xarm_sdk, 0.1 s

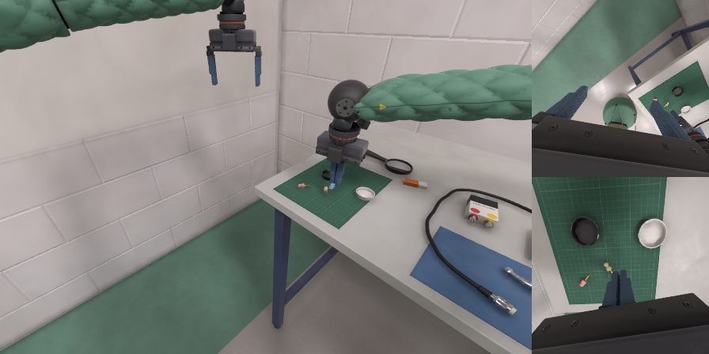R 696 -105 56, 5 -3 -100, -49 -87 1, 2. L 828 183 270, 0 0 -100, 0 -100 0, 110. Camera 151 12 412, 83 11 -55, 13 -99 0
right.set_servo_cartesian([696.0, -104.8, 55.5, 179.7, -3.2, -29.0])
right.set_gripper_position(18)
left.set_servo_cartesian([827.9, 183.3, 270.0, -179.9, 0.1, 0.1])
left.set_gripper_position(850)

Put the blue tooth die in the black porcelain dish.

right.set_servo_cartesian([748.3, -108.8, 63.0, 179.4, -8.8, -41.5])
right.set_gripper_position(0)
left.set_servo_cartesian([828.2, 183.8, 269.6, -179.9, 0.1, 0.1])
